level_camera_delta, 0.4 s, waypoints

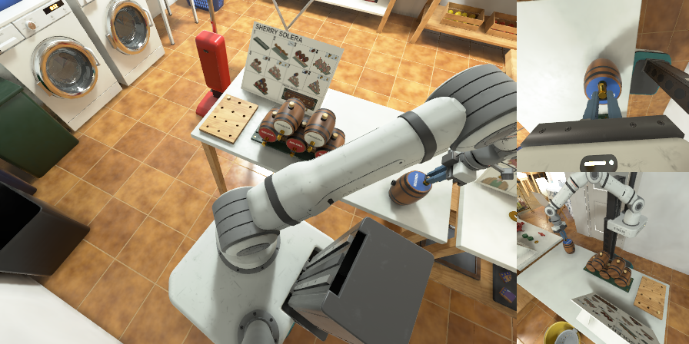R 567 662 348, -19 98 8, -43 -1 -90, 14. Base. Head -55 61. Camera 833, 0 87 49, 100 0 0

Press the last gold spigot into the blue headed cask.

R500501500500500500486 B500500500
